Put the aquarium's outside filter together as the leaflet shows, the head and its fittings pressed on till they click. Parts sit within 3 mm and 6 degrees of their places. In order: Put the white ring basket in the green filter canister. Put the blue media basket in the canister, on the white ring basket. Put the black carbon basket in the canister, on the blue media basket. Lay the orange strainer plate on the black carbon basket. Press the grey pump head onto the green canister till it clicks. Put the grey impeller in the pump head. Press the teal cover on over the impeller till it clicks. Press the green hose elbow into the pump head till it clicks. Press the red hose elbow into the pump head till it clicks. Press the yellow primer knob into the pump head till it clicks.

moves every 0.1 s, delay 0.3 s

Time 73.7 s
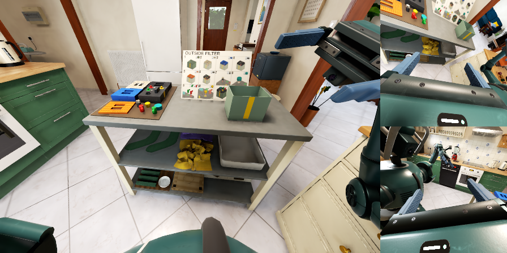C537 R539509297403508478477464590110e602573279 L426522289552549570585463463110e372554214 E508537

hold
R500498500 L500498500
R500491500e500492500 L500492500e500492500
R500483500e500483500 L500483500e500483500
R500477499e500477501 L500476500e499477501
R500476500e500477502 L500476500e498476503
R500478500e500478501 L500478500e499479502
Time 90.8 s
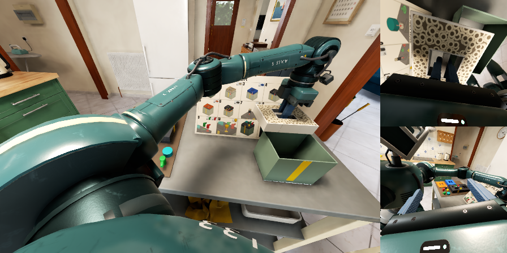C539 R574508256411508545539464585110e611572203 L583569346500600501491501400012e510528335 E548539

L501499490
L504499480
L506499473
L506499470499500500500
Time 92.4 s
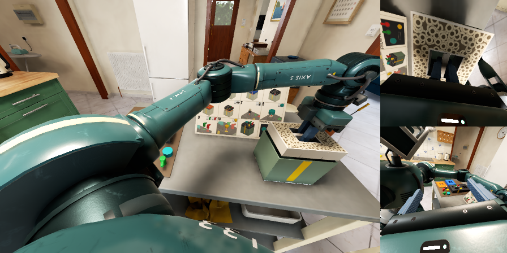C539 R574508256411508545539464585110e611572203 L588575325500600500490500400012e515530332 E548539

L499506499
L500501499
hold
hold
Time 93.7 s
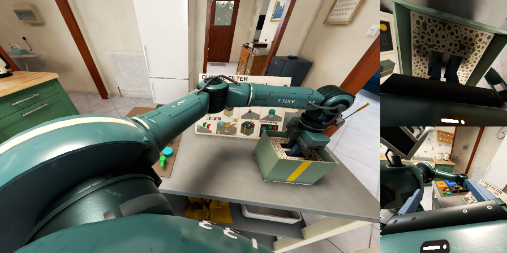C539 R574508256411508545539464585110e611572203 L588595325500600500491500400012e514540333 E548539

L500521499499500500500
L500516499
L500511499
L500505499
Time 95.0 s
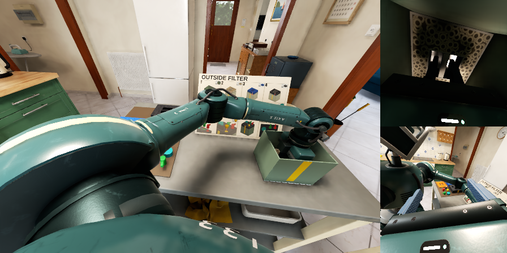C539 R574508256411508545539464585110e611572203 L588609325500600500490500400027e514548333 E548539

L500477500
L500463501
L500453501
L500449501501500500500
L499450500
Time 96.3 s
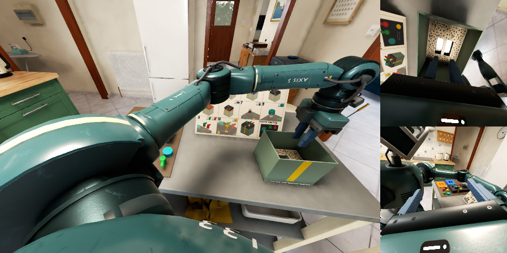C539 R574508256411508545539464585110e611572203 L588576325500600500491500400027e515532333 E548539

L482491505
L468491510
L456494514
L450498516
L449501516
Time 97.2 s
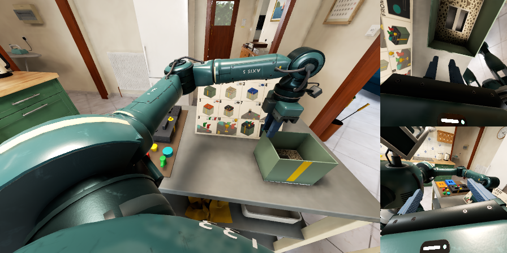C539 R574508256411507545539464585110e611572203 L562573333501600500491501400027e492531346 E548539

L449505516e447504504
L449505516e447503500
L450506515e449504496
L450506515
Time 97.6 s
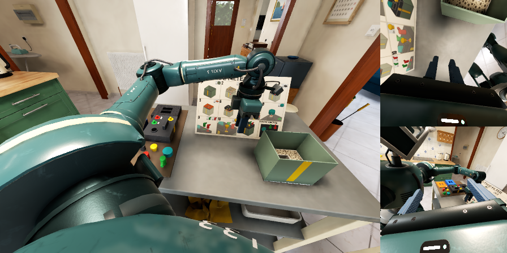C539 R574509256411507545539464585110e611572203 L537575341501600500491500400027e464535351 E548539

L450506516
L450506516
L451506516
L451506516
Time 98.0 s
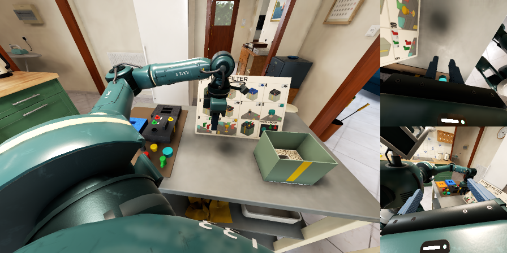C539 R574509256411507545540464585110e611572203 L515577347501600500491500400027e442537348 E548539

L450506516500501501500
L450507516
L451507516
L451508516
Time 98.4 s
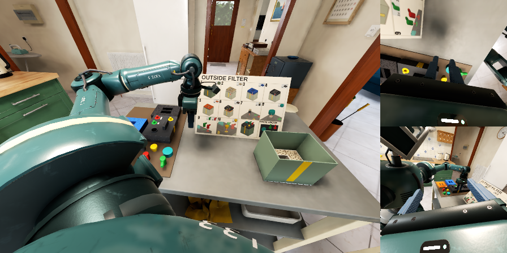C539 R574509256411507545539464585110e611572203 L497580353501600500490500400027e426539342 E548539

L450508516
Re500500499 L450508516e473504470
L450508516e477505471
L451509516
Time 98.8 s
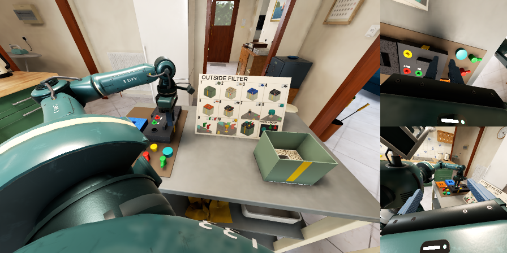C539 R574509256411507545539464585110e611572203 L472583360500600500490500401027e407540326 E548539

L451510516
L451510516501500500500
L451511516e489501480
L451512516e492503484
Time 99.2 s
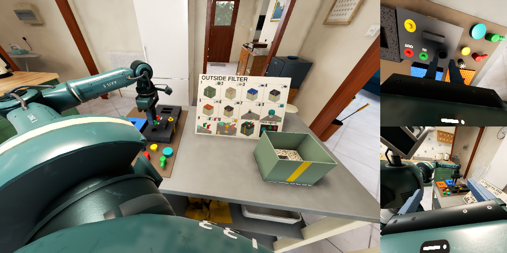C539 R574509256411508545539464585110e611573202 L451588367500600499490499401027e398542315 E548539

L452514516e494502488
L455516515e496501491
L466516510
L479515506
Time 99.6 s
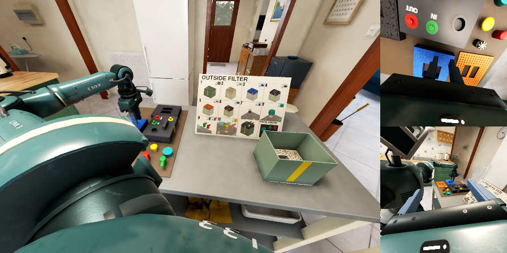C539 R574509256411508545539464585110e611572202 L430593373501600500490500401027e394542307 E548539

L491509503
hold
hold
hold
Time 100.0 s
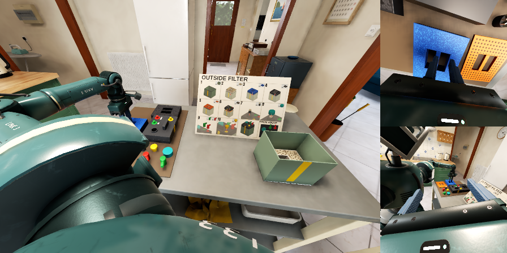C539 R574509256411508545539464585110e611572202 L419599376500600500490500401027e394542306 E548539

hold
L497501505500501500500
L494502509
L493503510500501500500
L493502509500501500500
L495501505
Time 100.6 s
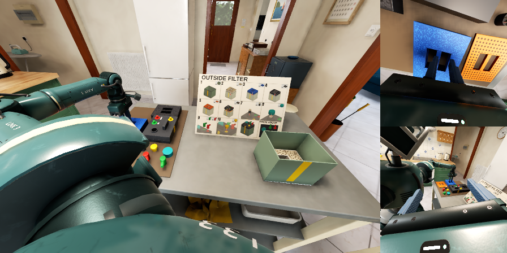C539 R574509256411508545539464585110e611572203 L418599378500600500489500401027e394542307 E548539

hold
L500500500
hold
hold
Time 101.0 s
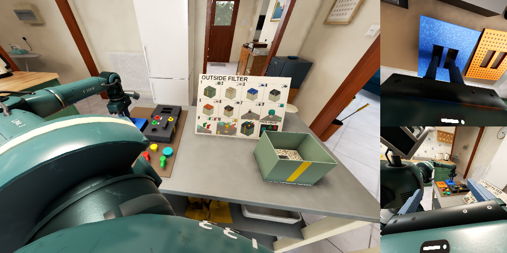C539 R574509256411508545539464585110e611572202 L416600380500600500488500401027e395542309 E548539

L500503500
L500505500
L500506500
L500506500
L500506500
L500506501
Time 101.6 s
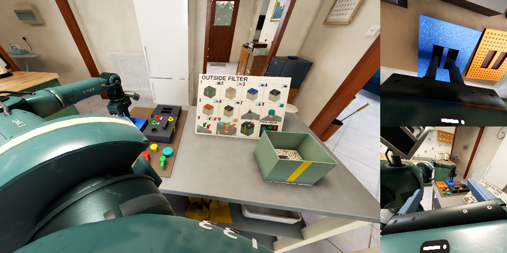C539 R574509256411508545539464585110e611572202 L416601381500600500488500401027e395542309 E548539

L500506500
L500506500
L500505500
L500505500
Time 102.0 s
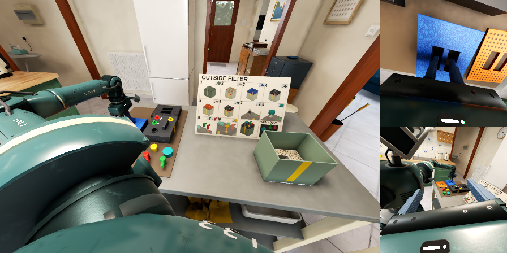C539 R574509256411508545539464585110e611572202 L416604381500600500488500401027e395542309 E548539

L500506500e500503499
L500506500e500505499
L500506500
L500506500
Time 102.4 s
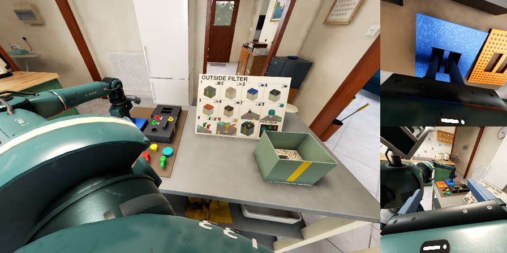C539 R574509256411508545539464585110e611572202 L416606381500600500488500401027e395542309 E548539

L500506500
L500505500
hold
hold
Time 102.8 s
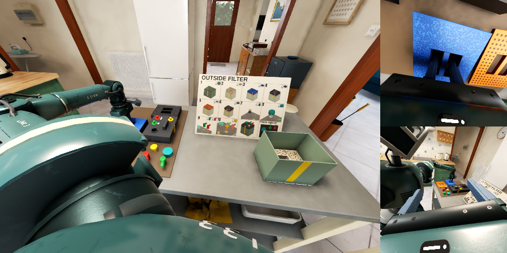C539 R574509256411508545539464585110e611572202 L416609381500600500488500401027e395543309 E548539

L501500500500501500473
hold
L500500500500500500500
hold
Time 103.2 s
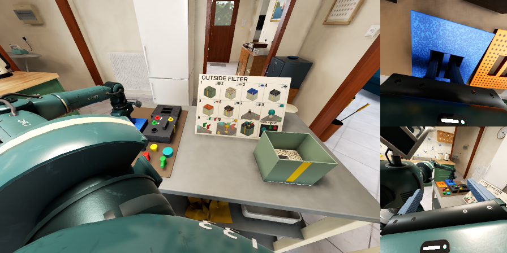C539 R574509256411508545539464585110e611572202 L416610381500600500488500401027e395543310 E548539

hold
hold
hold
hold
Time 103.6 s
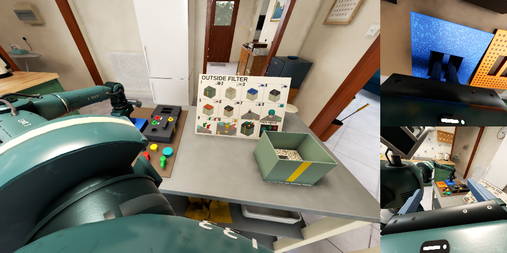C539 R574509256411508545539464585110e611572202 L416610381500600500487500401012e395543310 E548539

L500488500
L502475498
L510464493
L519458486
L528460480e497500494
L535467476e499502498
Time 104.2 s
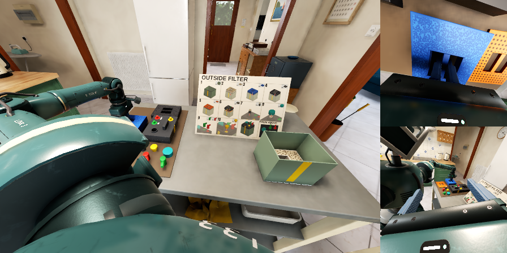C539 R574509256411508545539464585110e611572202 L418601379500600500487500401012e395542308 E548539

L541474474e500503500
L544478473
L546482473499500500500
L547484474
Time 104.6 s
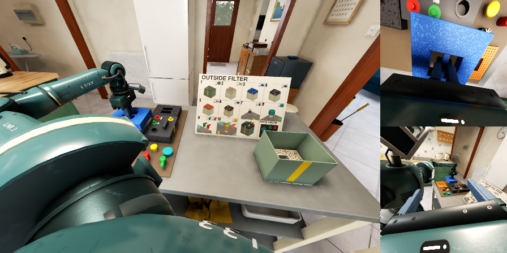C539 R574509256411508545539464585110e611572202 L432586370500600501488501401012e394542306 E548539

L548486475
L549488475e515501523
L549490476
L550490477
